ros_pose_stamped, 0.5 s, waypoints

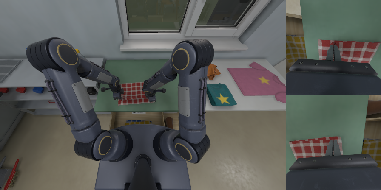R 404 -86 793, 16 -23 -96, -99 -7 -15, 2. L 407 188 791, 0 0 -100, 100 8 0, 2. Base. Head 0 60. Camera 39 1 1481, 50 0 -87, 0 -100 0
right_pose: {position: {x: 0.4039, y: -0.0861, z: 0.7929}, orientation: {x: 0.718, y: -0.681, z: 0.141, w: 0.028}}
right_gripper: {position: 0.0019}
left_pose: {position: {x: 0.4071, y: 0.1880, z: 0.7909}, orientation: {x: -0.680, y: -0.733, z: 0.001, w: 0.000}}
left_gripper: {position: 0.0021}
base: {forward: 0.0000, left: 0.0000, turn_left: 0.000}
head: {pan: 0.000, tilt: 1.050}

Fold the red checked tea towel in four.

right_pose: {position: {x: 0.4059, y: -0.0860, z: 0.7840}, orientation: {x: 0.718, y: -0.681, z: 0.141, w: 0.028}}
right_gripper: {position: 0.0000}
left_pose: {position: {x: 0.4114, y: 0.1887, z: 0.7818}, orientation: {x: -0.680, y: -0.733, z: 0.001, w: 0.001}}
left_gripper: {position: 0.0000}
base: {forward: -0.0002, left: 0.0000, turn_left: 0.000}
